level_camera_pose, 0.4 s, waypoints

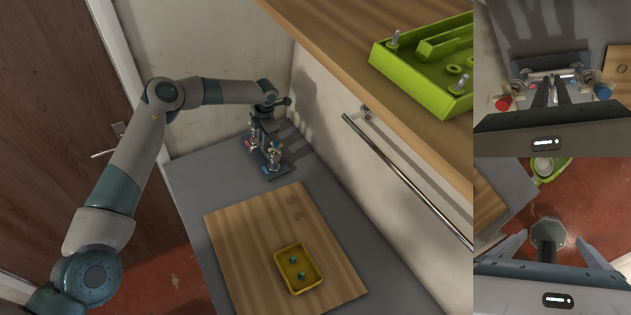R -136 628 -161, 0 100 0, -36 0 -93, 128. L 59 885 732, 0 100 -1, 46 -1 -89, 18. Camera 956, -4 79 61, 100 5 0
R466657210500600500464500407128 L515721433500600499546499411018

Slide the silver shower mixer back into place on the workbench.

L514722434500600500546500411034
